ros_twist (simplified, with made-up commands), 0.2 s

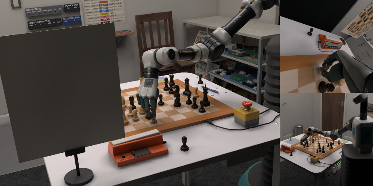R 578 -508 58, 0 1 -100, 99 14 0, 8, tips 15 33 124, 24 57 125, 6 57 125, -10 42 56, -22 42 51. Base. Camera 1717 43 591, -83 -44 -33, -44 89 -7

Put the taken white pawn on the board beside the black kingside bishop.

twist: {linear: {x: -0.001, y: -0.005, z: -0.012}, angular: {x: 0.00, y: 0.00, z: 0.00}}
gripper: {position: 0.000}
thumb: {thumb_x: 0.000, thumb_y: 0.000, thumb_z: 0.000}
index: {index_x: 0.000, index_y: 0.000, index_z: 0.000}
middle: {middle_x: 0.000, middle_y: 0.000, middle_z: 0.000}
ring: {ring_x: 0.000, ring_y: 0.000, ring_z: 0.000}
little: {little_x: 0.000, little_y: 0.000, little_z: 0.000}
cmd_vel: {linear: {x: 0.000, y: 0.000}, angular: {z: 0.00}}
